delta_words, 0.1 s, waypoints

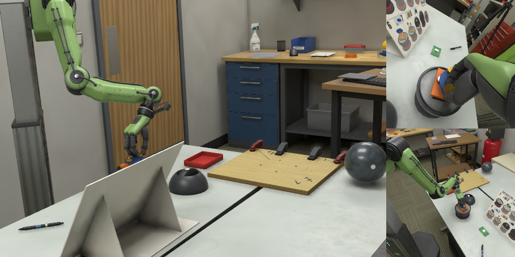R -228 563 1828, 4 100 -9, -71 -4 -70, 18, tips 15 30 124, 24 62 125, 6 64 124, -10 40 62. Base. Camera 1446, -1 25 97, 100 5 0

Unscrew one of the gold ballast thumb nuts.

R up 1 tipaway 1 ccw 4 tipleft 1 close 15t501507498i499498499m500497499r500500498 B500500500
